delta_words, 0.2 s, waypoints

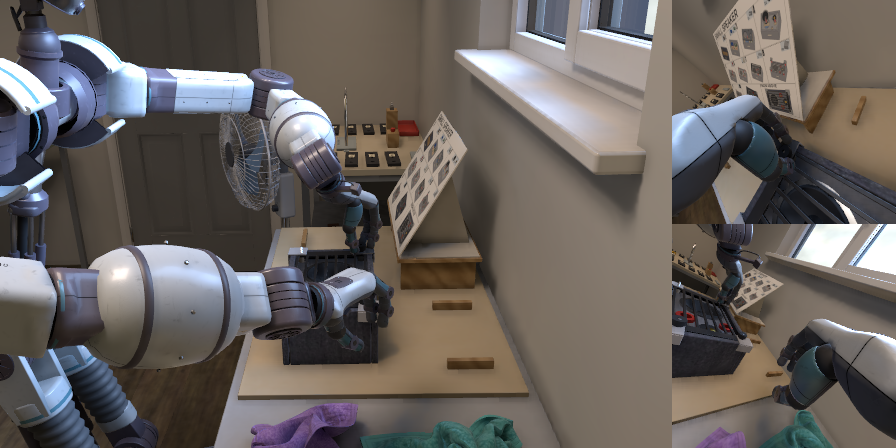R 36 553 926, 32 88 34, 60 -47 65, 36, tips 21 29 153, 34 86 155, 9 86 154. L 41 582 1355, 2 100 3, -61 4 -79, 25, tips 22 -35 154, 34 -81 155, 9 -80 154. Base. Camera 1588, -1 37 93, 100 3 0

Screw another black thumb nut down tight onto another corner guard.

R right 0 tipnear 1 open 1t500499500i500501500m500501501 L right 0 close 10t500494500i500505500m500505500 B500500500
